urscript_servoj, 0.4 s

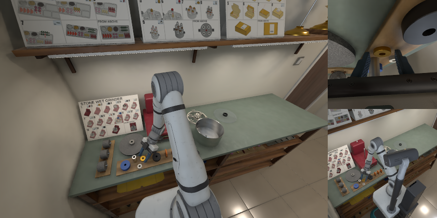R joints -5 39 127 53 47 18, 399 158 27, -31 56 -77, -88 -48 0, 49. Torso joints 548. Base. Camera 6 127 731, 75 -21 -63, -27 -96 0
servoj([-0.0793, 0.6745, 2.2154, 0.9217, 0.8233, 0.3193])
rq_move(141)
set_torso([0.548])
set_base([0.000, 0.000, 0.0000])

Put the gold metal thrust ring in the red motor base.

servoj([-0.0798, 0.6754, 2.2156, 0.9225, 0.8232, 0.3190])
rq_move(199)
set_base([0.000, 0.000, -0.0001])
